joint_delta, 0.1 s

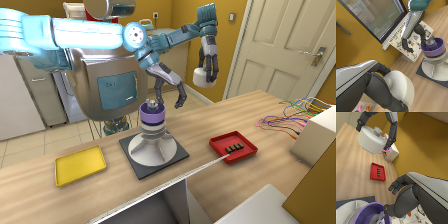R joints 132 18 -102 95 94 -56 41, 539 29 1039, 0 0 -100, 77 64 0, 39, tips 12 25 124, 24 78 125, 6 78 125. L joints 145 59 -105 113 100 -69 30, 507 226 1090, 0 0 -100, -91 42 0, 86, tips 15 4 125, 21 -98 126, 4 -96 125. Torso joints 206. Base. Camera 932 -271 1328, -66 51 -56, 58 81 4

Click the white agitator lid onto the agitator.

R506500512492515488485487t503502501i500488500m500488500 L499500500499500500499485t500488502i499507501m500505500 B500500500
